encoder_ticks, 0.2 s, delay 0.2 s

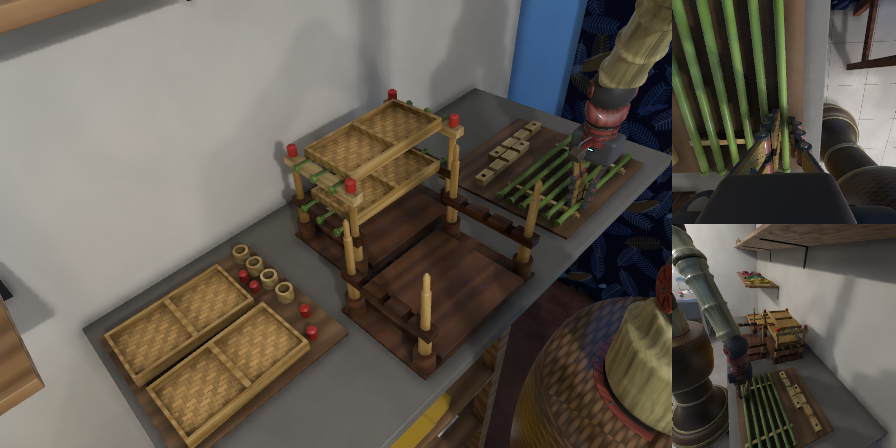R joints 53 21 40 87 0 32 37, 369 -443 34, 0 -1 -100, -100 -1 0, 11. Torso joints 245. Base. Camera 25 516 811, 60 -44 -67, -66 -74 -10
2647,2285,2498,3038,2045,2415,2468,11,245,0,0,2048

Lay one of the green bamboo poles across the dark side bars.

2646,2264,2489,3048,2046,2434,2470,0,245,0,0,2048
